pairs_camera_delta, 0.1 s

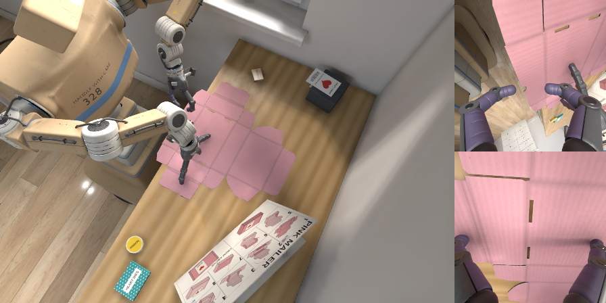R -116 31 1224, 10 40 91, 45 -83 31, 126, tips 0 -101 126, 0 102 128. L -167 -161 1254, 12 78 62, 74 34 -58, 44, tips 0 31 130, 0 -30 130. Base. Camera 1152, 1 -36 -93

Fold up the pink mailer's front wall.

R: position x=-2 y=+1 z=+6 rotation rx=-0.4 ry=-0.7 rz=-0.2 grip=-1 thumb thumb_x=+0 thumb_y=+0 thumb_z=+1 index index_x=+0 index_y=-2 index_z=+2 | L: position x=+3 y=+14 z=+31 grip=-1 thumb thumb_x=+0 thumb_y=+0 thumb_z=+0 index index_x=+0 index_y=+0 index_z=+0 | base forward=+0 left=+0 turn_left=+0.0
